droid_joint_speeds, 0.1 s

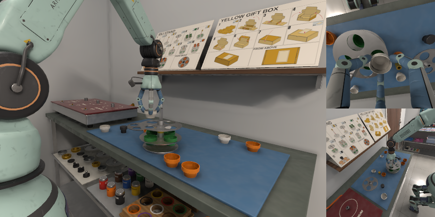R joints -12 15 105 -2 50 -36, 435 100 158, 0 1 -100, 65 76 1, 48, tips 0 -32 146, 27 15 146, -28 16 146. Torso joints 230. Base. Camera -63 -448 291, 72 68 -17, 69 -72 2

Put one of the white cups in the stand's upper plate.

[0.05, 0.02, 0.04, 0.01, -0.05, -0.05, 0.77, 0.000, 0.000, 0.000, 0.000, 0.000, 0.000, 0.000, 0.000, 0.000, 0.000, 0.000, 0.000, 0.00]
